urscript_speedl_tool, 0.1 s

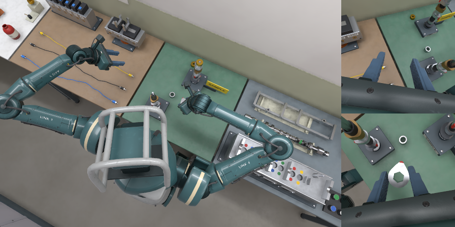R 68 951 323, -26 91 33, 77 -1 64, 38. L -240 873 515, 61 72 34, 49 0 -87, 50. Base. Camera 1162, 0 96 27, 100 0 0

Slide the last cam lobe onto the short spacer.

speedl(in_tool([0.173, -0.145, -0.051, 0.18, 0.00, -0.40]), a=5) # right
rq_move(178) # right
speedl(in_tool([0.000, 0.000, 0.000, 0.00, 0.00, 0.00]), a=5) # left
rq_move(138) # left
set_base([0.000, 0.000, 0.00])
